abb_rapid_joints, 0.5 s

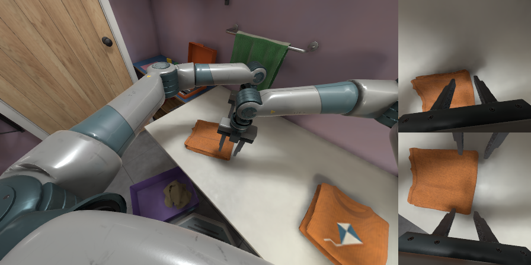R joints 95 19 -102 119 -92 75 102, 467 0 67, 0 6 -100, -4 -100 -6, 55. L joints 86 9 -89 75 90 -95 -115, 639 -6 67, -11 7 -99, -4 -100 -7, 56. Torso joints 628. Base. Head 18 50. Camera 130 23 568, 61 20 -77, 31 -95 0
T_ROB_R: MoveAbsJ [95.0,18.7,-101.8,118.9,-91.7,75.4,102.4], vmax, fine, tool0;
T_ROB_R: g_MoveTo 55.3;
T_ROB_L: MoveAbsJ [85.9,8.8,-89.0,75.4,89.7,-95.3,-115.1], vmax, fine, tool0;
T_ROB_L: g_MoveTo 56.1;
Set_torso [627.9];
Set_base [0.0,0.0,0.0];
Set_head [17.9,50.1];

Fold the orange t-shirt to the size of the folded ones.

T_ROB_R: MoveAbsJ [93.2,19.5,-102.7,119.1,-94.2,73.8,102.0], vmax, fine, tool0;
T_ROB_L: MoveAbsJ [85.1,8.3,-90.5,74.8,88.8,-93.9,-115.2], vmax, fine, tool0;
Set_torso [630.5];
Set_base [-0.2,0.1,0.0];
